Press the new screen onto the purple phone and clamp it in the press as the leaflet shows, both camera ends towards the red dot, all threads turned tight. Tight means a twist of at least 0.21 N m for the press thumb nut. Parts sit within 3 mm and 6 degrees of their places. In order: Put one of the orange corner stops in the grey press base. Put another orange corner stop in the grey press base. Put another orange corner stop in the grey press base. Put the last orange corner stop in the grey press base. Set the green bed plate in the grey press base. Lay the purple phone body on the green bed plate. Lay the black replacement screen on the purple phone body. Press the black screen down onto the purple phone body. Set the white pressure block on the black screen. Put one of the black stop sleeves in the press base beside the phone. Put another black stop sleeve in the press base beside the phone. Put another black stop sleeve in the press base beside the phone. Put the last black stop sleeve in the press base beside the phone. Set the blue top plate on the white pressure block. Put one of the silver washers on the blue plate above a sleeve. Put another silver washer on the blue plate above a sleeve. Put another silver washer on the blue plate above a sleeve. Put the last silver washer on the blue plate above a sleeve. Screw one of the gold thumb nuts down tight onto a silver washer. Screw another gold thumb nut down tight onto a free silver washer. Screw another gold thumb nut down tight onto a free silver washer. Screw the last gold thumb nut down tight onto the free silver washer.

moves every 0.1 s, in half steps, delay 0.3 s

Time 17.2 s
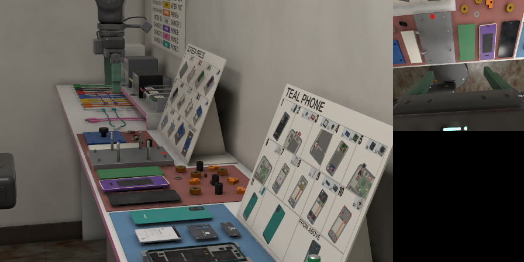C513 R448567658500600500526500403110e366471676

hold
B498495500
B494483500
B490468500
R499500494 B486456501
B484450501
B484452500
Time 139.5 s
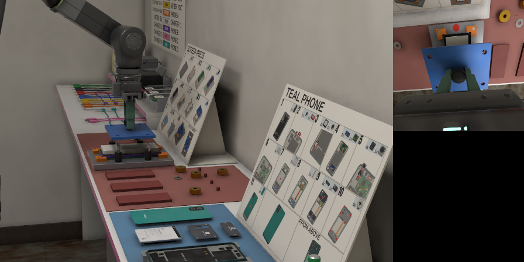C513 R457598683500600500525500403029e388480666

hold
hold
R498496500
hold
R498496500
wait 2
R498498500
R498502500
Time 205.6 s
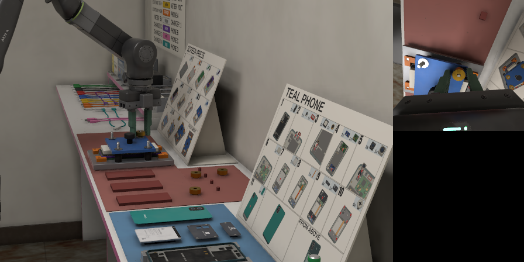C513 R463608700500600500568500573036e398487677

R498498498500388500465
R498498498500430500500
hold
hold
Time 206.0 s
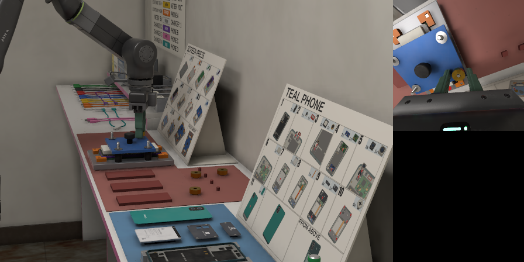C513 R462608700500600500486500599036e397487677

hold
hold
hold
hold
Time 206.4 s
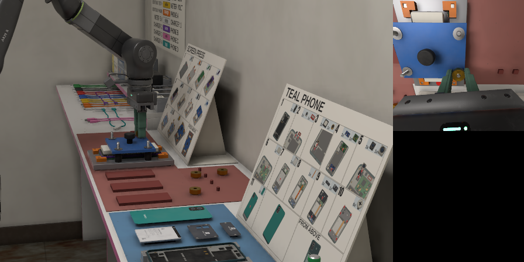C513 R462608700500600500466500594025e397487677

R500498498500548500500
R500498498500598500500
R500498498500618500500
R500498498500620500500
R500498498500620500500
R500498498500614500500
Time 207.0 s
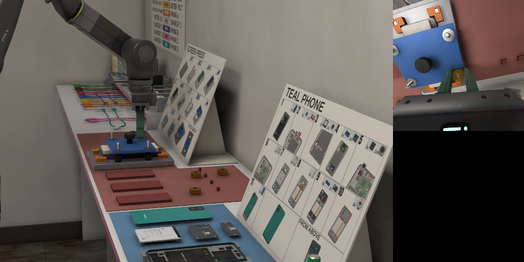C513 R462608700500600500512500599025e398487677

R500498498500586500500
R500498498500556500500
R500498498500542498500
R500498498500540498500
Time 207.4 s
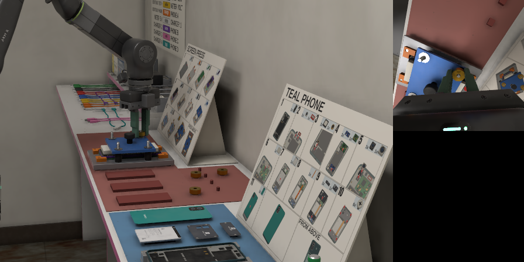C513 R462608700500600500583500556025e398487677

R500498498500540500500
R500498498500544500500
R500498498500572500500
R500498498500602500500
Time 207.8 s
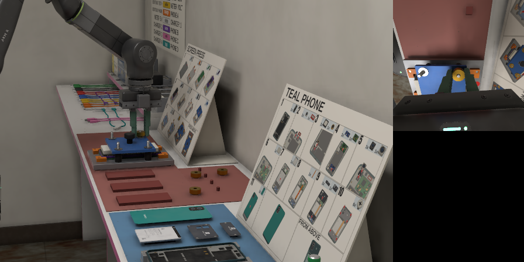C513 R462608700500600500596500526025e398487677

R498498498500616500500
R498498498500618500500
R498498498500618500500
R498498498500620500500
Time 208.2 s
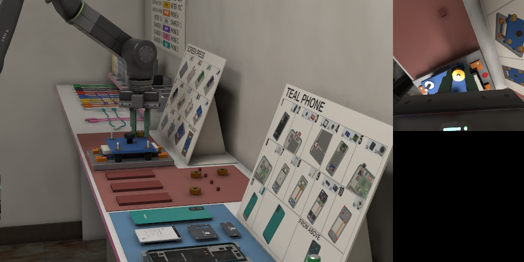C513 R463608700500600500594500466025e398487677

R498498498500620500500
R498498498500620500500
R498498498500620500500
R498498498500618500500
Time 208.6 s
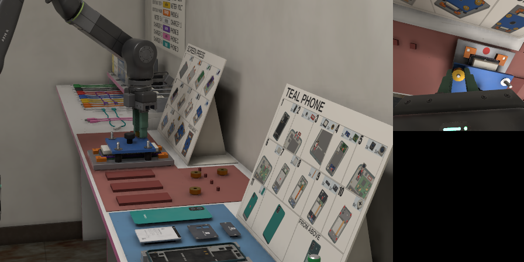C513 R463608700500600500533500406025e398487677

R498498498500618500500
R498498498500620500500
R498498498500620500500
R498498498500620500500
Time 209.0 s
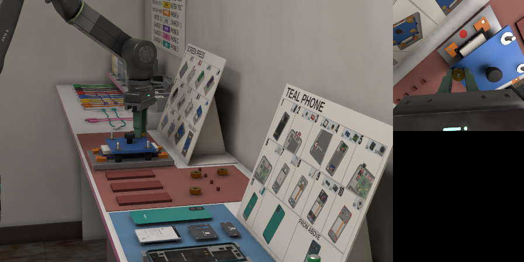C513 R463608700500600500448500415025e398487677

R498498498500620500500
R498498498500620500500
R498498498500618500500
R498498498500610500510
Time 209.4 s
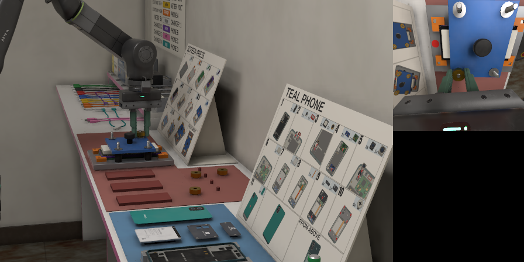C513 R462608700500600500401500488025e397487677

R498498498500570500500
R500498498500526500500
hold
hold
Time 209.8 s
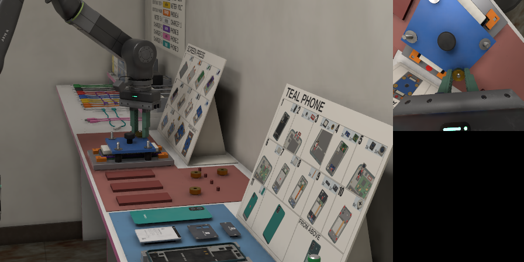C513 R462608700500600500424500564025e397487677

hold
hold
hold
hold
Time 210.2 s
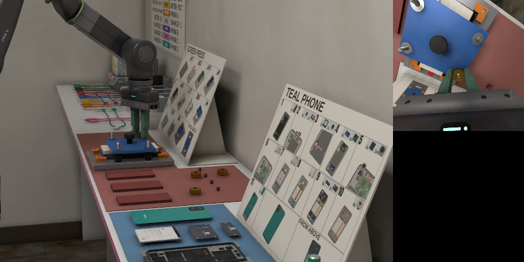C513 R462608700500600500427500568025e398487677

hold
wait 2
R498500500500454500500
R498500498500410500500
R498498498500394500500
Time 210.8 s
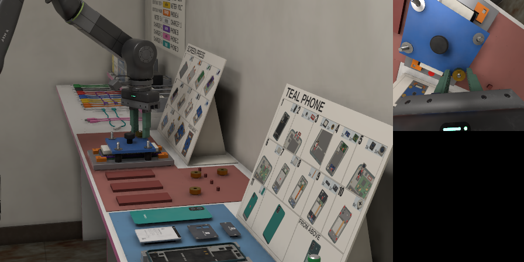C513 R463608700500600500427500568035e398487677

R498498498500392500500
R498498500500390500500
R500498500500390500500
R500498498500392500500
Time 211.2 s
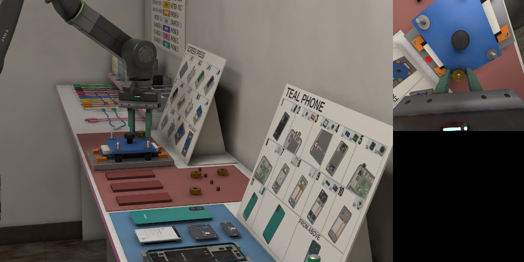C513 R462608700500600500400500502035e398487677

R500500498500392500500
R498498498500392500500
R498498498500392500500
R498498498500390500500
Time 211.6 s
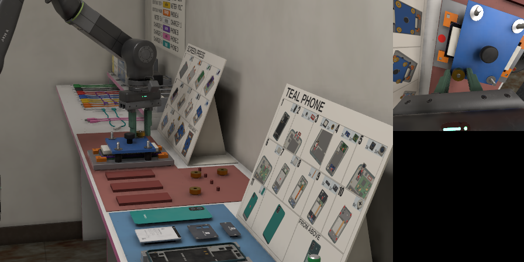C513 R463608700500600500430500428035e398487677

R500500498500390500500
R500500500500392500500
R498498500500392500500
R498498498500390500500
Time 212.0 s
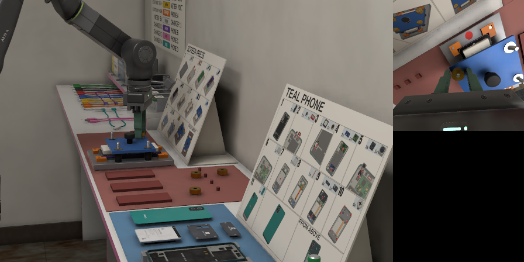C513 R462608700500600500505500400035e398487677

R498498498500390500500
R498498498500392500500
R498498500500392500500
R500498498500392500500
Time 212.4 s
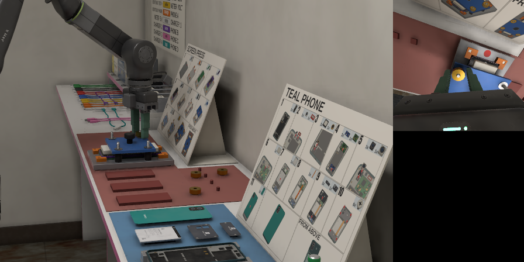C513 R462608700500600500576500435035e398487677

R500500498500398500500
R500498498500436498500
R498498500
R498498500500496500500
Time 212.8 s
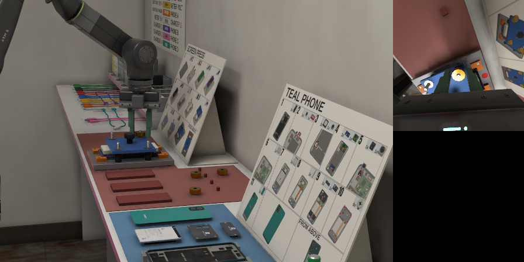C513 R463608700500600500600500509035e398487677

R498500498500500500465
hold
hold
hold
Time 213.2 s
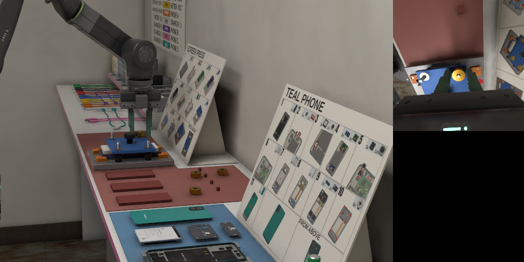C513 R462608700500600500598500519035e398487677

hold
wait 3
R498498498500542500500
R498498498500584500500
R498498498500600500500
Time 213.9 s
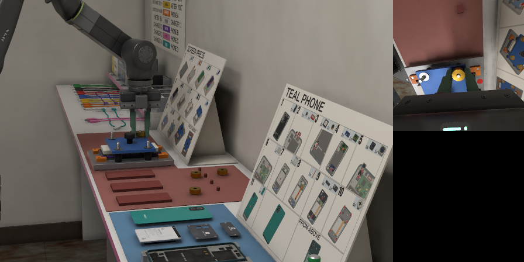C513 R463608700500600500598500519026e397487677

R498498498500600500500
R500498498500600500500
R500498498500602500500
R500498498500602500500
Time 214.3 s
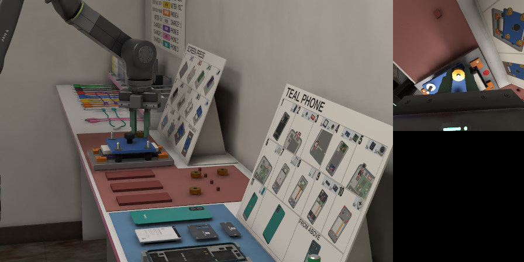C513 R462608700500600500592500461025e398487677

R500498498500602500500
R500498498500602500500
R500498498500598500500
R500498498500578500500
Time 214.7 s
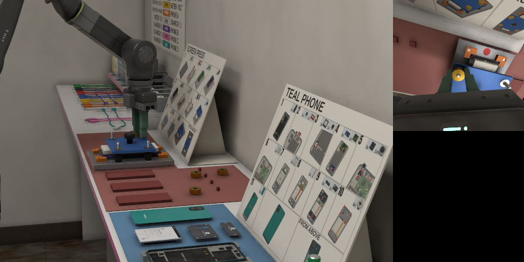C513 R462608700500600500540500408025e398487677

R500498498500558500500
R500498498500548500500
R500498498500546500500
R500498498500546500500
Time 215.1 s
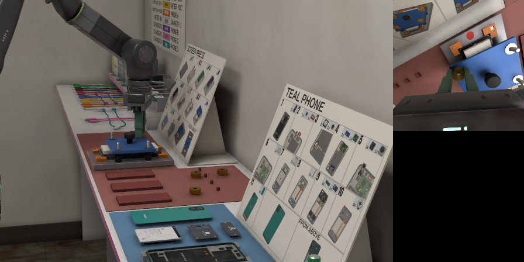C513 R462608700500600500477500403025e398487677

R500498498500544500500
R500498498500534500500
R500498498500522500500
R500498498500516500500
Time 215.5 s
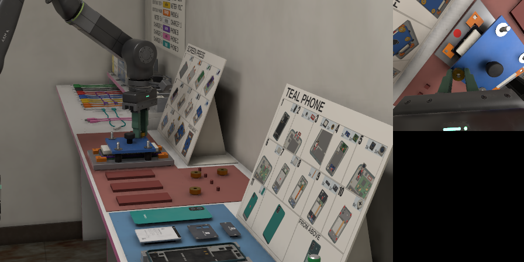C513 R462608700500600500445500417025e398487677

R500498498500514500500
R500498498500514500500
R500498498500516500500
R500498498500528500500
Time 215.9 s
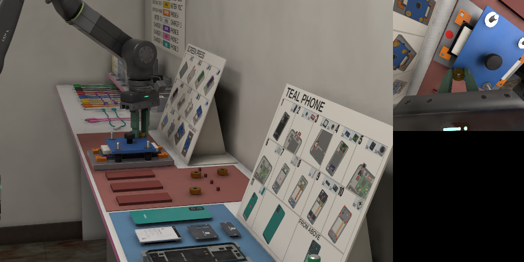C513 R462608700500600500431500427025e398487677

R500498498500540500500
R500498498500546498500
R500498498500546498500
R500498498500536500500
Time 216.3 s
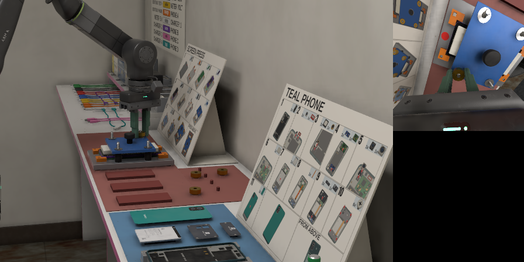C513 R462608700500600500420500440025e398487677

R498498498500492500500
hold
hold
hold
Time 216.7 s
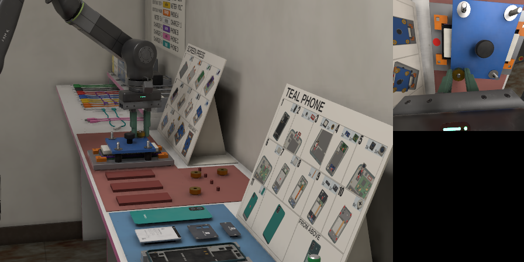C513 R462608700500600500408500462025e398487677

hold
R498498498500510500500
R498498498500520500500
R498498498500518500500
hold
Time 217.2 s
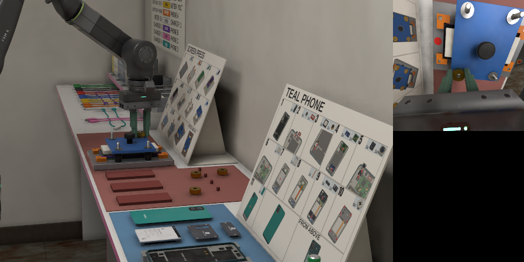C513 R462608700500600500410500456025e398487677

hold
R498498498500504500511
hold
hold
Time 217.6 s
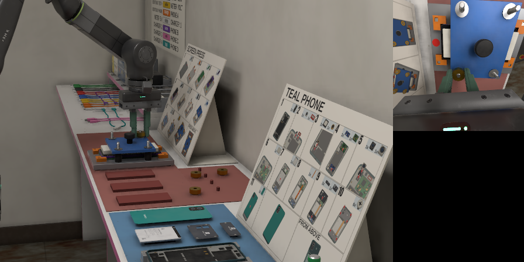C513 R462608700500600500407500463025e398487677

hold
hold
hold
R500478500
R501460496500496500500
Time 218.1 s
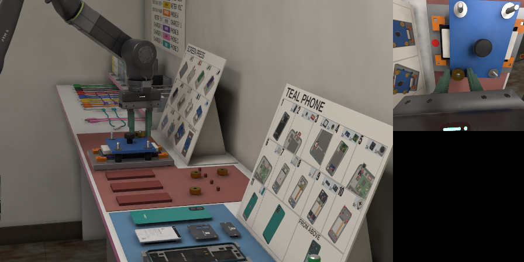C513 R462608700500600500407500464036e398487677

R513454479500482500500
R529460458500464500500
R549474434500448500500
R561488418500438500500
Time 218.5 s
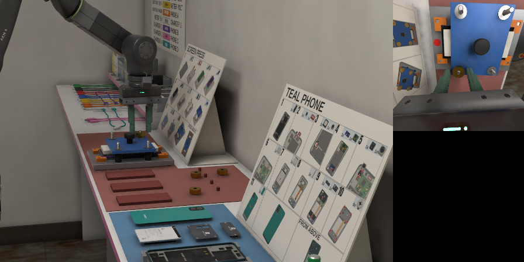C513 R463603700500600500408500462036e395485675

R565498411500434500500
R565498411500434500500
R565498411500434500500
R565500409500434500500
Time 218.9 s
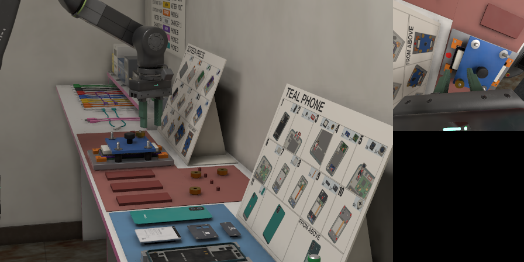C513 R474598685500600500430500429036e401486668

R565506411500434498500
R566514413500434498500
R559528420498436498500
R549540434498442498500
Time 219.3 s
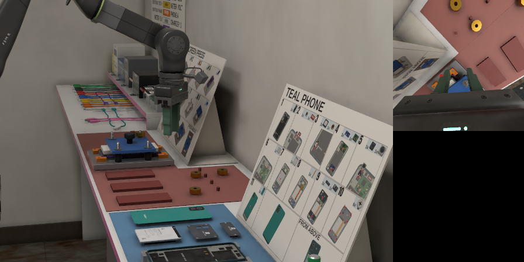C513 R489598665499600501472500404036e412491660

R529542460500456500500
R511536482500472500500
R501520496500486498500
hold
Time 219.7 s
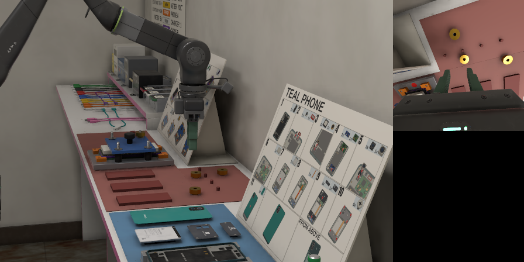C513 R501605650500600500517500401036e422499655

hold
hold
hold
hold
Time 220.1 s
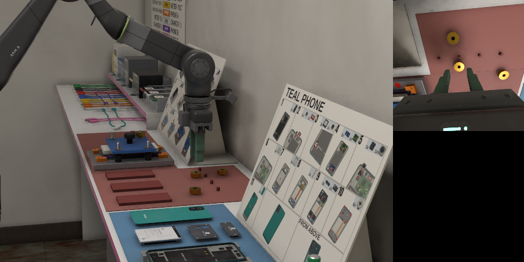C513 R501609648500600500526500403036e423500655

hold
R498498502
hold
R498498500
hold
R498508498
R496524499
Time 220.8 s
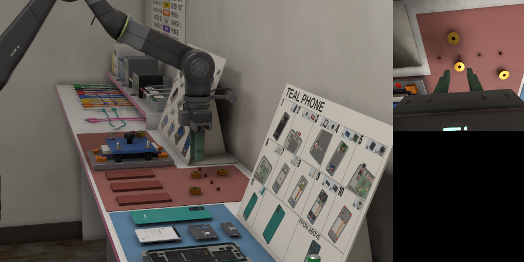C513 R501609649500600500526500403036e423500655

R496538499
R498542498500502500500
R498536498
R498526500
R498514500
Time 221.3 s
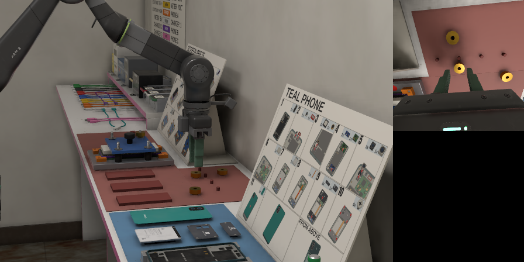C513 R501615648500600500525500403036e426503655

hold
hold
R498498500500500500464
hold
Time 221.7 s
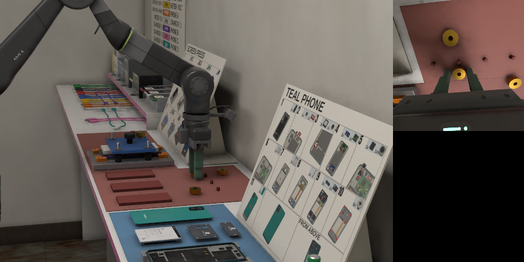C513 R501620648500600500525500403036e428505655

hold
hold
hold
hold
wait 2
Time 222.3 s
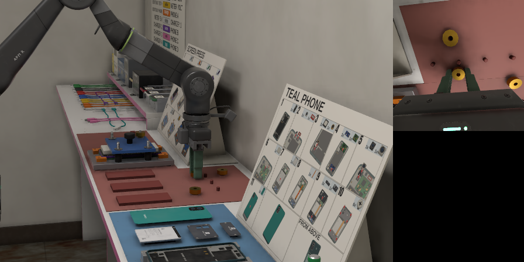C513 R501620648500600500525500403027e428505655

R498480500500490500500
R492458501500478500500
R477442508500458500500
R458438516500440500500
R441444523500430500500
R429456525500430500500
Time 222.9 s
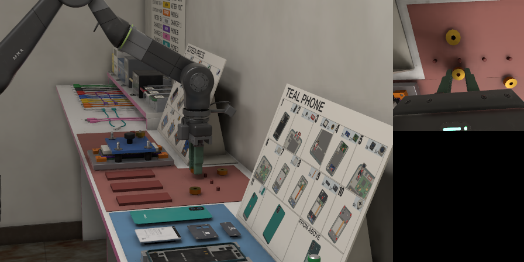C513 R500615648500600500536500407027e424501655

R426470527500430500500
R424478528500428500500
R420482528498428500500
R420486528500430500500
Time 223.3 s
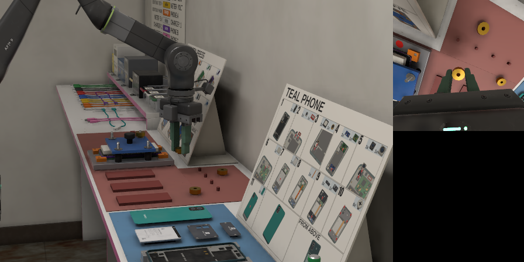C513 R487604653500600500577500436027e410490657

R420490528500430502500
R420492528500430502500
R420494528500430500500
R424496528500434500500
